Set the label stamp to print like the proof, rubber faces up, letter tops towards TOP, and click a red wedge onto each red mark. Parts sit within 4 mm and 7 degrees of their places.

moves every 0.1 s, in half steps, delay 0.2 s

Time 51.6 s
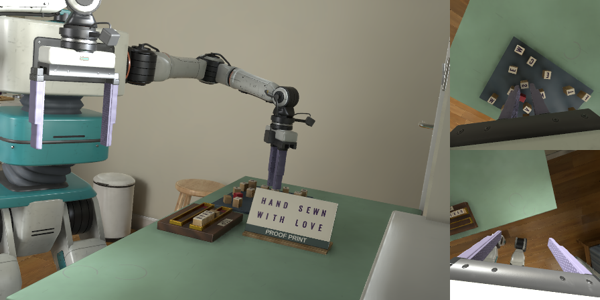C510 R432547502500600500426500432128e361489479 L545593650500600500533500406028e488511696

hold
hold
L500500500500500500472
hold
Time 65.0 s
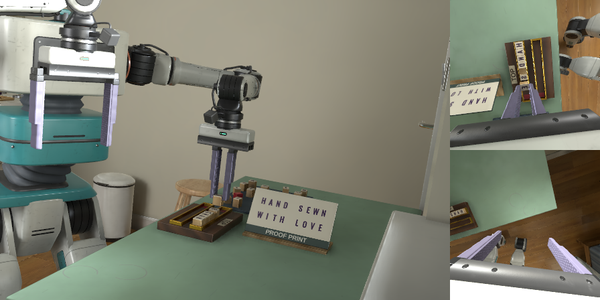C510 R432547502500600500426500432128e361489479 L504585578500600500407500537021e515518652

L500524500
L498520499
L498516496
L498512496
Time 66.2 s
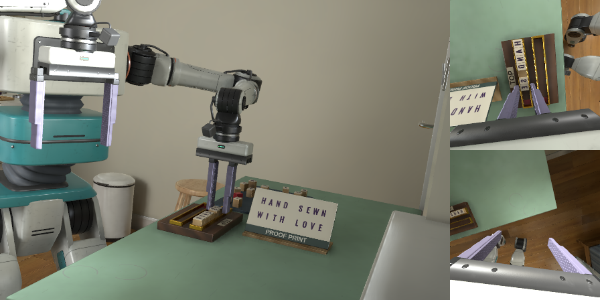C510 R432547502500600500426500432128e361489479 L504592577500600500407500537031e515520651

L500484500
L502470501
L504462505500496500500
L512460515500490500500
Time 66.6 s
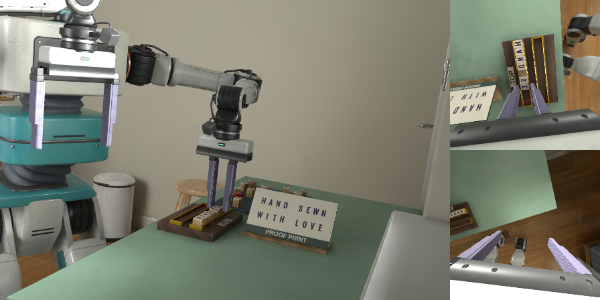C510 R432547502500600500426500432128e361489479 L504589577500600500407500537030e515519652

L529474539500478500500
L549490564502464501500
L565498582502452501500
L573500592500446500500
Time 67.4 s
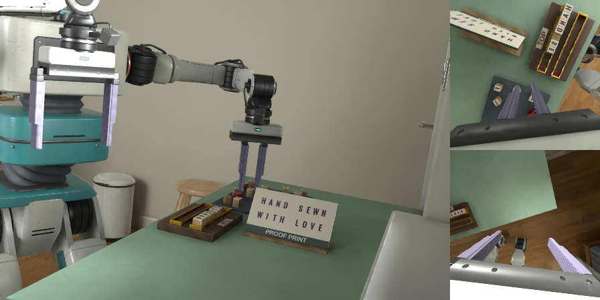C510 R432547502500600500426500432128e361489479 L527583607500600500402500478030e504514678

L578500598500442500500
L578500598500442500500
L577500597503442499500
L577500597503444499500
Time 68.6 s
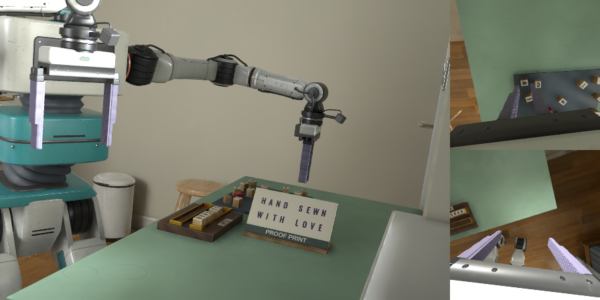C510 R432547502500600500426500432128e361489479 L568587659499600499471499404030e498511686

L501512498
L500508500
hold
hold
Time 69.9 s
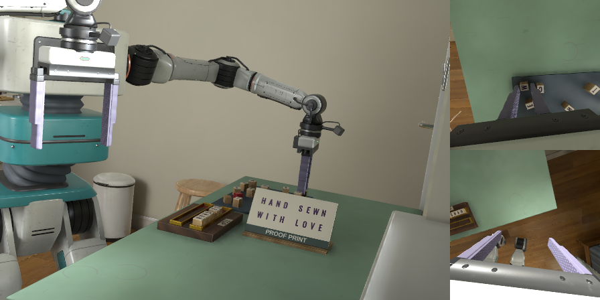C510 R432547502500600500427500432128e361489479 L568595658500600500471500404030e499512685

L501500498
hold
hold
hold
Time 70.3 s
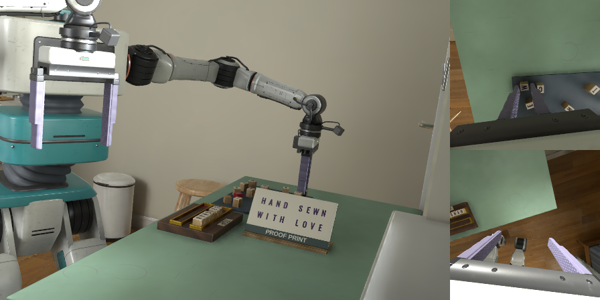C510 R432547502500600500426500432128e361489479 L568595658500600500471500404028e499512685

hold
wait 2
L500490500
L500474500
L500458500
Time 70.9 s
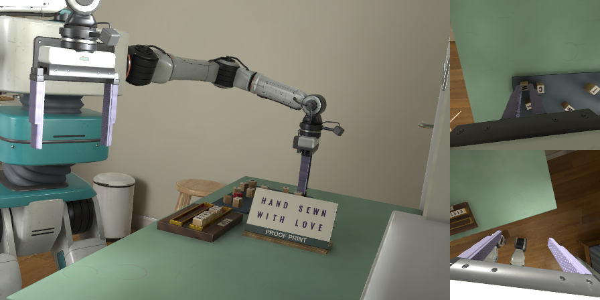C510 R432547502500600500426500432128e361489479 L568594658500600500471500404021e499512685

L496448495500502500500
L485448480500512500500
L470454463500524500500
L450468438500538500500
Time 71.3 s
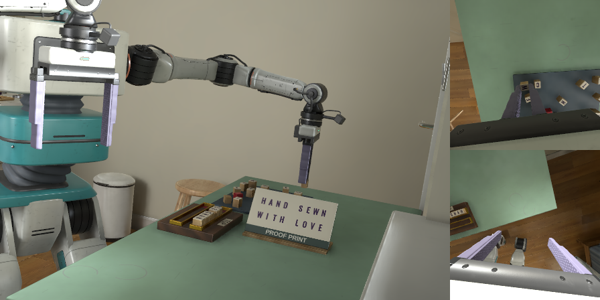C510 R432547502500600500426500432128e361489479 L566584656500600500467500406021e498511687

L433486417499552502500
L424496405501558503500
L419500402501560503500
L418502399499562502500
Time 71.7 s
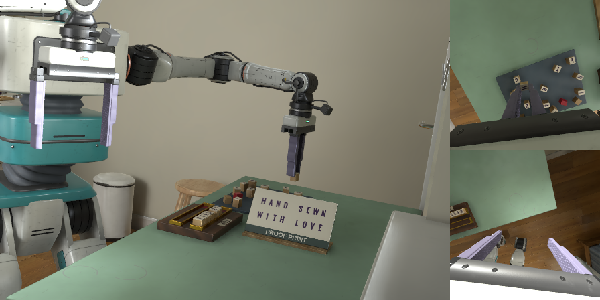C510 R432547502500600500426500432128e361489479 L553579640501600501436501423021e496509689

L418502399498564503500
L418502399498564503500
L419502398499562502500
L418500399499562502500
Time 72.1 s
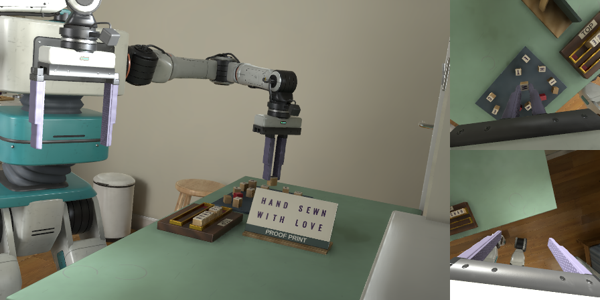C510 R432547502500600500426500432128e361489479 L535579618500600500407501462021e500512684

L420500400499562502500e544520435
L422502402499560502500e543518425
L424504405499558502500e540518419
L436508423500548500500
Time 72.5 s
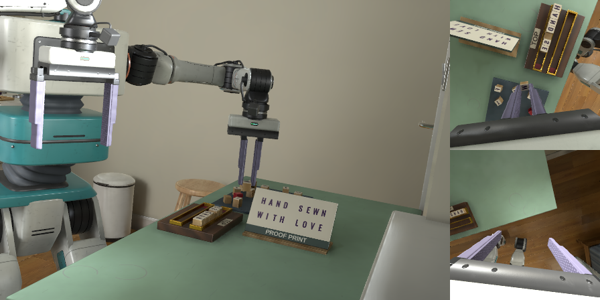C510 R432547502500600500426500432128e361489479 L517580595500600500400500509021e509516670

L454510443500536500500
L474514468499520502500
L490514486
L498512496
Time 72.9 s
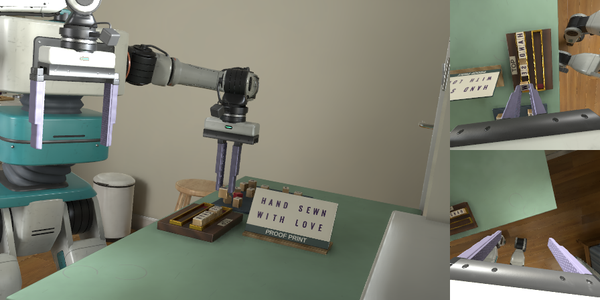C510 R432547502500600500427500432128e361489479 L506582582500600501407500537021e514520657

L500512500500500500500
L500508500
L500504500
L500502500
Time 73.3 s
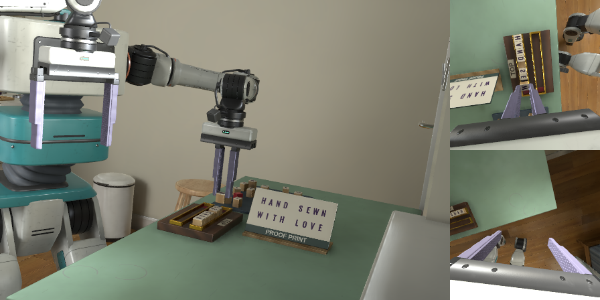C510 R432547502500600500427500432128e361489479 L506584582500600500407500537021e514521656

hold
hold
L502508501
L502518501
L500522500
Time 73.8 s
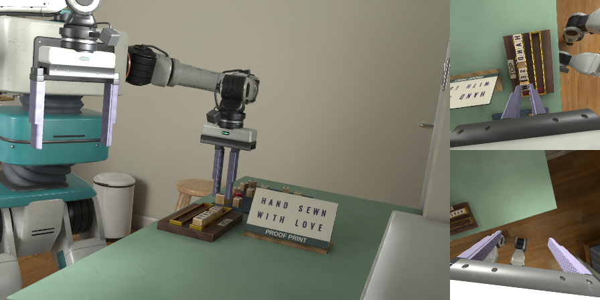C510 R432547502500600500426500432128e361489479 L506585582500600500407500537021e514521656

L498522499
L499520497
L499518497
L498514496
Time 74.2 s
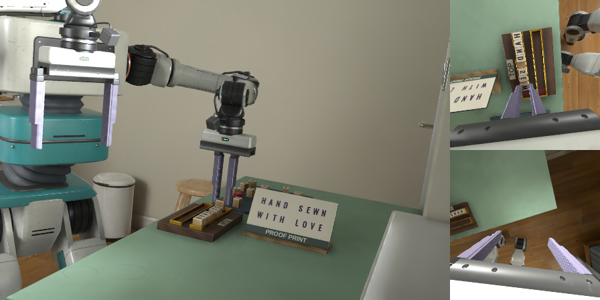C510 R432547502500600500426500432128e361489479 L506589582500600501407500537021e514522656

L499510497
hold
L500502500
hold
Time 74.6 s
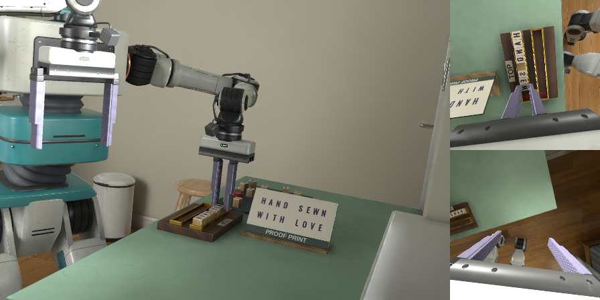C510 R432547502500600500426500432128e361489479 L505592581500600501407500537021e514523656

hold
L500502500499500502510
L500502500499500502509
hold
hold
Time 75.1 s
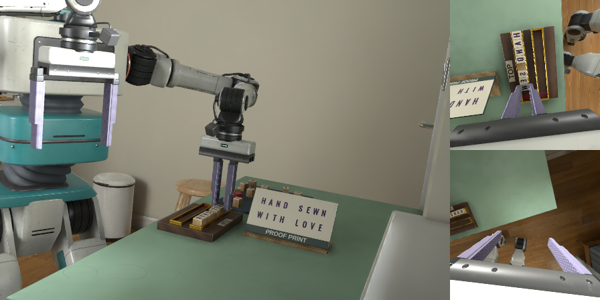C510 R432547502500600500426500432128e361489479 L506592581500600500407500537021e514523656

hold
hold
L500490500
L500478500
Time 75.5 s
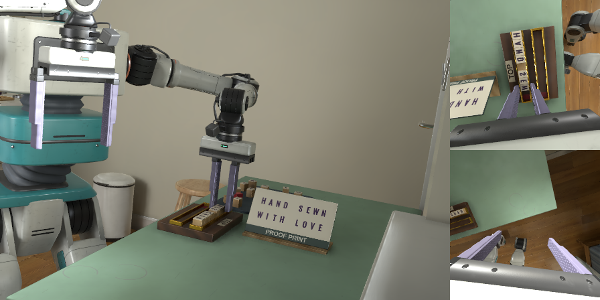C510 R432547502500600500426500432128e361489479 L505592581499600500407499537030e514523656

L502466504
L505460511500496500500
L519466529501486498500
L537482559500474500500
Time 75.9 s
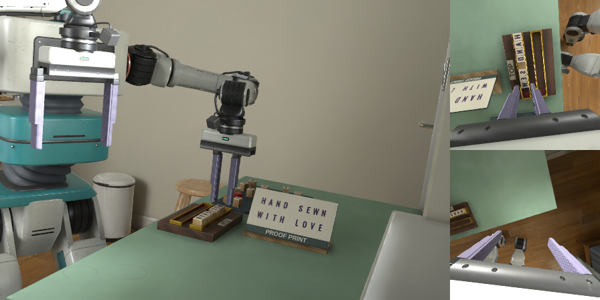C510 R432547502500600500426500432128e361489479 L506587582500600500407500536030e514522656

L553496586500464500500
L564500606500456500500
L568500613500452500500
L570500615500450500500
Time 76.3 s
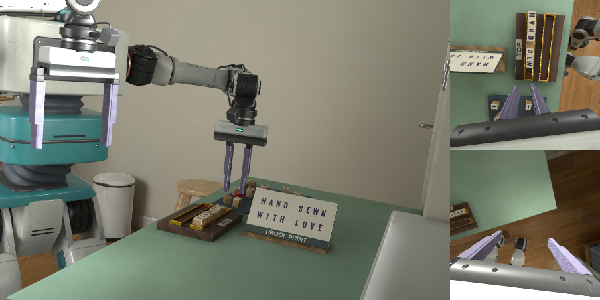C510 R432547502500600500427500432128e361489479 L517583600500600500401500510030e507516674

L573502614500450500500
L571504613502452501500
L562508602503458499500
L547512580501466498500e474490524
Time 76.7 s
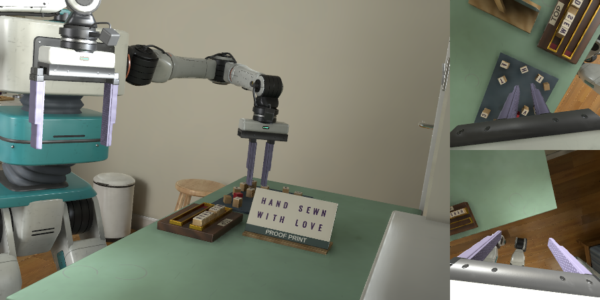C510 R432547502500600500426500432128e361489479 L533584625499600499404499472030e495509690

L532514553501478498500e487502513
L518516524501490498500e495500504
L506516506501496498500e500498500
L499516502
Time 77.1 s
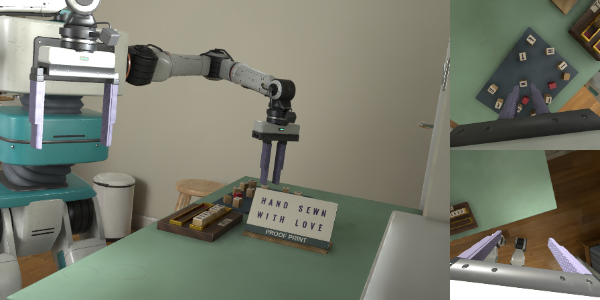C510 R432547502500600500426500432128e361489479 L541587638500600500410500455030e491507693

L500512500
L500510500
hold
hold
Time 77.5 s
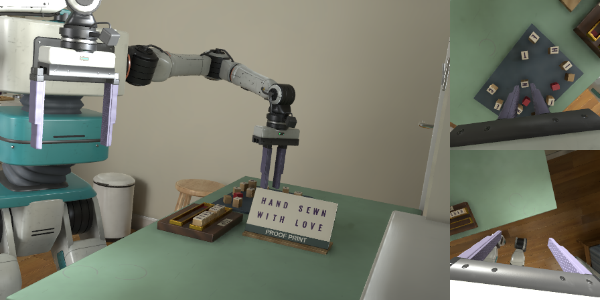C510 R432547502500600500426500432128e361489479 L541590638500600500411500455030e491507693

hold
L500510500
L500518500
L500524500
L500524500
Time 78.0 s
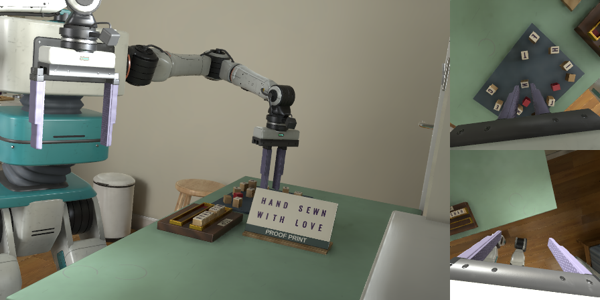C510 R432547502500600500426500432128e361489479 L541591638500600500411500455030e492508692

L498514499
L498504499
L500500500
L500500500500500500470
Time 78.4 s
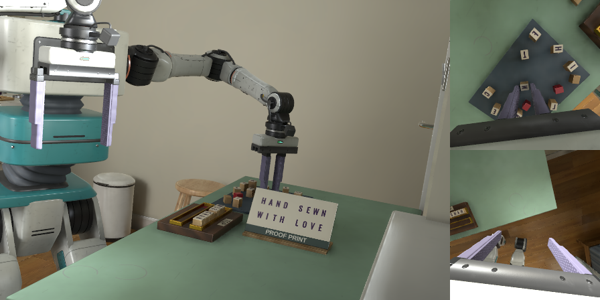C510 R432547502500600500427500432128e361489479 L540595638500600500411500455030e492508692

hold
L500502500
hold
hold
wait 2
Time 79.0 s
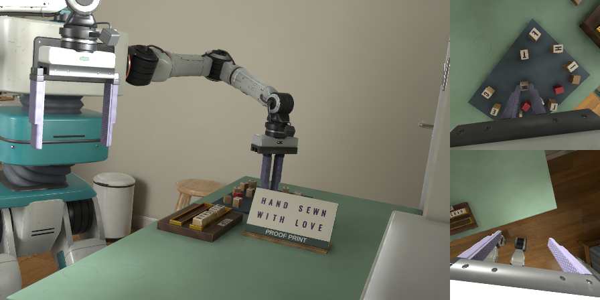C510 R432547502500600500426500432128e361489479 L540595638500600500411500455021e492508692

hold
L501488498
L501474498
L500458500
L496448495500502500500
L486448478500510500500
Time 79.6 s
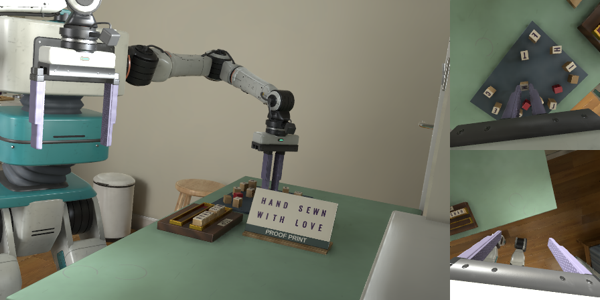C510 R432547502500600500426500432128e361489479 L541591638500600500411500455021e491507693

L471454457499520502500
L452470424501536503500
L437486400502548501500
L429496387500554500500
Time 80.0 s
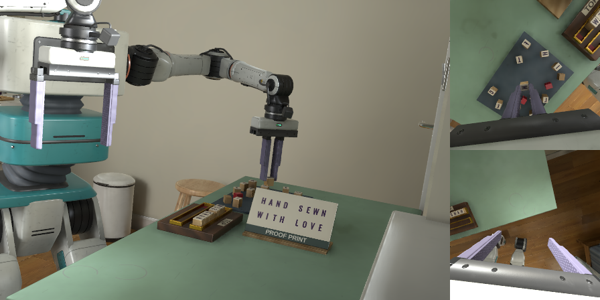C510 R432547502500600500426500432128e361489479 L536581631500600500406500465021e493508691

L425500382499554502500
L423504381499554502500e562530419
L429506387500554500500
L442506408498544499500
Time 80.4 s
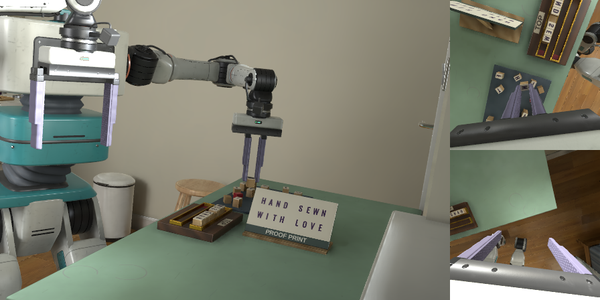C510 R432547502500600500426500432128e361489479 L520580605500600500400500506021e506515676

L455510431499532502500
L475512462499518502500
L491514484499508502500
L498512496
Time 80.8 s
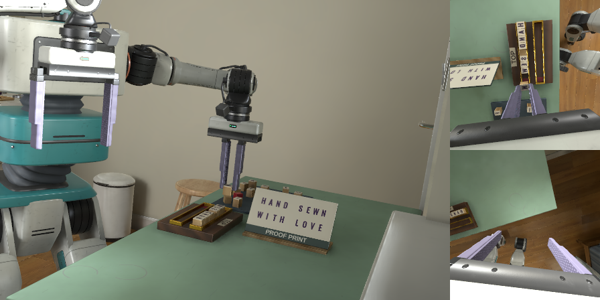C510 R432547502500600500427500432128e361489479 L508581587500600501407500536021e513519661

L500512500
L500510500
L500506500
hold
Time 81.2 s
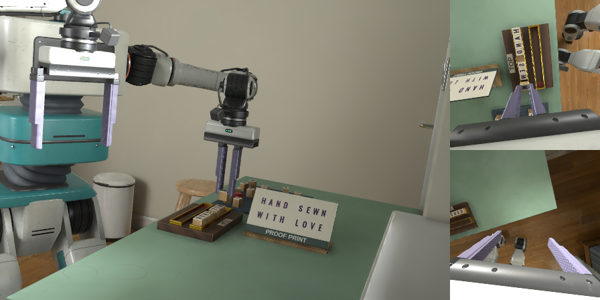C510 R432547502500600500427500432128e361489479 L507584586500600500407500537021e513520661

hold
hold
L500508500
L500518500498500499500
L500522500
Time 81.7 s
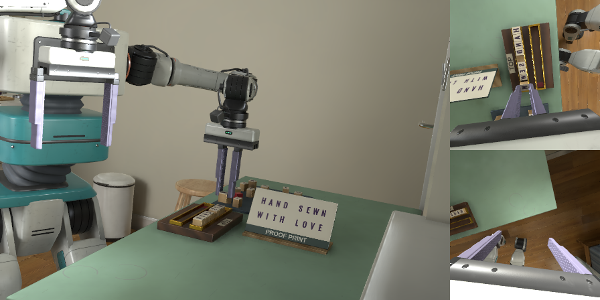C510 R432547502500600500426500432128e361489479 L507585586500600500407500537021e513520661

L500522500
L499520497
L499518497
L499514497
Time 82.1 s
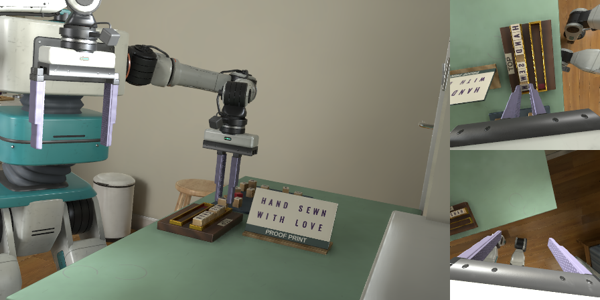C510 R432547502500600500426500432128e361489479 L507590586500600500407500537021e512522661

L499510497
L498504499
hold
hold
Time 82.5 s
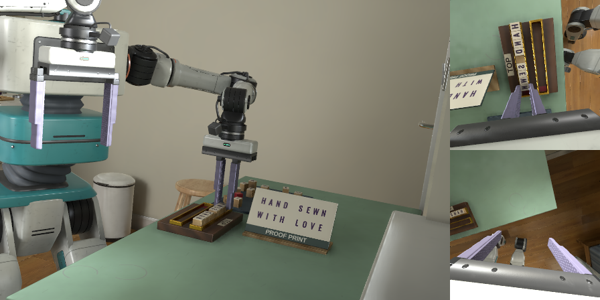C510 R432547502500600500426500432128e361489479 L507592585500600500407500537021e512522661

L500502500500500500510
L500502500500500500509
hold
hold
L500496500
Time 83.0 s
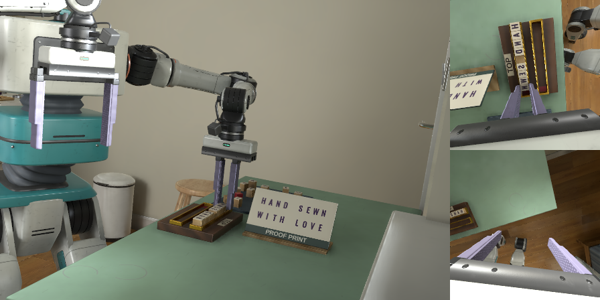C510 R432547502500600500426500432128e361489479 L507592585500600500407500537031e512522661

L500484500
L500470500
L502462508
L505460521
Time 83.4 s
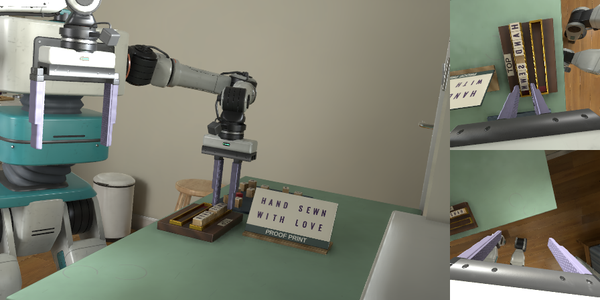C510 R432547502500600500426500432128e361489479 L507590585500600500407501537030e513522661

L514472548
L521488577
L527498603502502501500
L532502618502504501500
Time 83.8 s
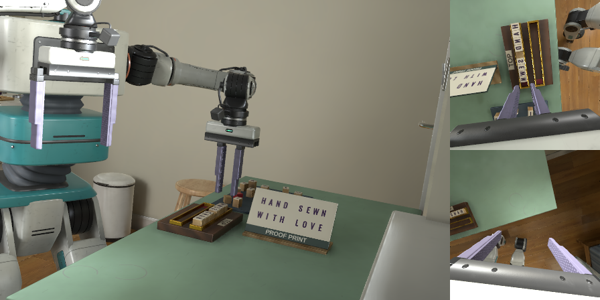C510 R432547502500600500426500432128e361489479 L509583593500600499407501537030e508517671

L533500623
L533500623500502500500
L533500623500504500500e412460573
L533500623e418470558
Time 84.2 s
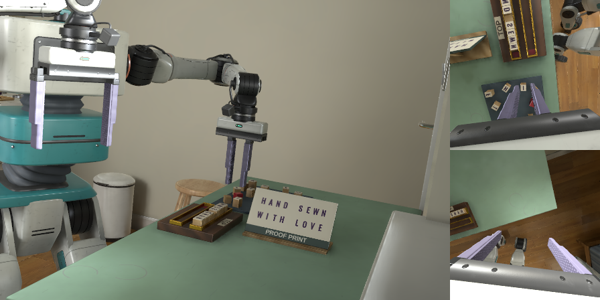C510 R432547502500600500426500432128e361489479 L516583619500600499408500539030e491507693

L534500624
L533502623502504501500
L533504623
L533506616501502498500e454488518
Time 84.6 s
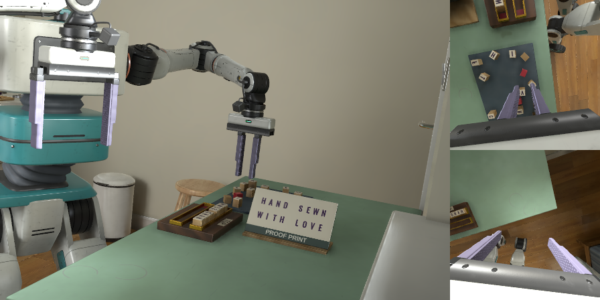C510 R432547502500600500427500432128e361489479 L524583647500600499409500541030e474500703

L526510597501502498500e468496512
L520512571e484500506
L512514539503502499500e496504502
L504516515
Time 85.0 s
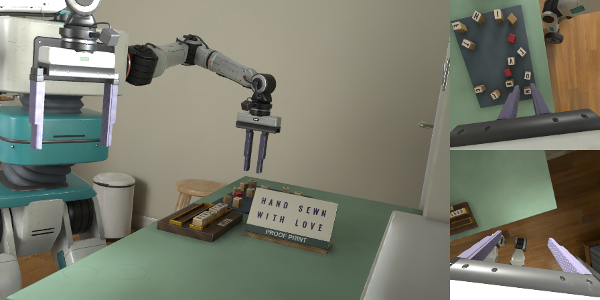C510 R432547502500600500426500432128e361489479 L530585670500600499410500543030e467499706

L501516503
L500514500
L500512500
L500508500
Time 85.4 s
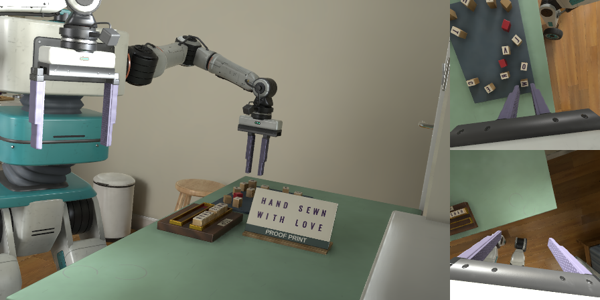C510 R432547502500600500426500432128e361489479 L531588673500600500410500543030e467499706

hold
hold
L500510500
L501518498
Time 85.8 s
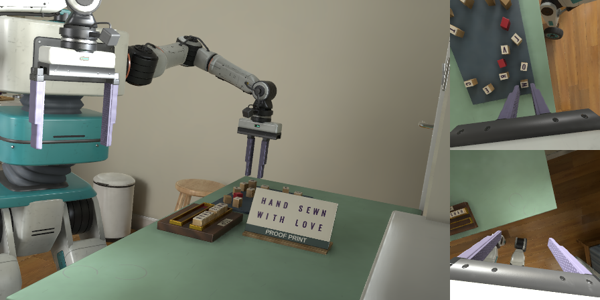C510 R432547502500600500426500432128e361489479 L531590673500600500410500543030e468499706

L501522498
L500524500
hold
L500504500
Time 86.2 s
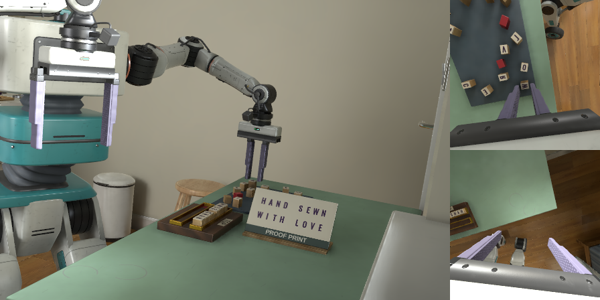C510 R432547502500600500427500432128e361489479 L531594673500600500410500543030e469500706

hold
L500500500500500500470
L500502500
hold
hold
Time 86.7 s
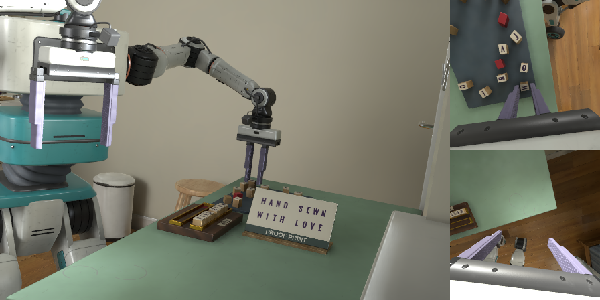C510 R432547502500600500426500432128e361489479 L531595673500600500410500543030e469500705

hold
hold
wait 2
L500488500
L500474500
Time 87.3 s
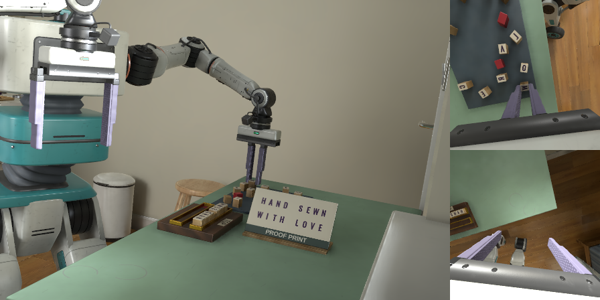C510 R432547502500600500426500432128e361489479 L531595673500600500410500543021e469500705

L498460499
L499450494
L490448479e488496504
L480454458e493502503
